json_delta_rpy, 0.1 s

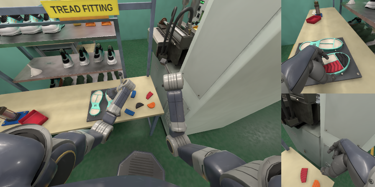R 540 -114 1074, 41 28 -87, 55 -83 -1, 32, tips 15 14 124, 15 80 126, 6 43 74, -10 40 66, -22 39 59. L 559 288 892, 46 24 -86, 47 -88 0, 35, tips 15 -13 125, 15 -81 126, 6 -44 74, -10 -40 66, -21 -39 60. Base. Camera 110 9 1505, 61 7 -79, 12 -99 0

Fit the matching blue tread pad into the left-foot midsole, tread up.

{"left": {"position": {"x": -10.2, "y": -13.0, "z": 2.2}, "rotation": {"roll": 0.0, "pitch": 0.1, "yaw": -3.8}, "grip": 0.62, "thumb": {"thumb_x": 0.0, "thumb_y": 1.5, "thumb_z": -0.9}}}
